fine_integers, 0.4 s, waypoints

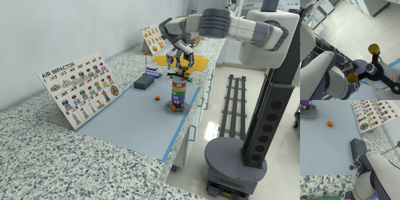R 540 -110 113, 0 0 -100, 66 75 0, 37, tips 15 11 125, 15 82 125, 6 44 74, -10 40 66, -21 39 60. L 444 214 229, 0 0 -100, 99 -16 0, 20, tips 22 -30 123, 24 -66 125, 5 -64 124, -10 -41 58, -22 -40 53. Base. Camera 390 1183 567, 21 -84 -49, -97 -24 0
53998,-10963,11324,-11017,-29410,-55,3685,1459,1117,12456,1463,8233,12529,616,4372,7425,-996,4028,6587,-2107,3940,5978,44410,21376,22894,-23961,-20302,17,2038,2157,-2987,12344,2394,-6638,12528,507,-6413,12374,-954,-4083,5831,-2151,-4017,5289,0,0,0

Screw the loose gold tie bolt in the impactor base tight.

53972,-10943,11356,-11019,-29412,-52,3675,1455,1126,12457,1469,8226,12530,618,4373,7435,-999,4025,6539,-2166,3949,5942,44401,21459,23754,-19702,-24440,8,2683,2051,-2601,12346,2394,-7038,12528,507,-6713,12374,-954,-4090,5865,-2127,-4014,5336,-3,10,-2
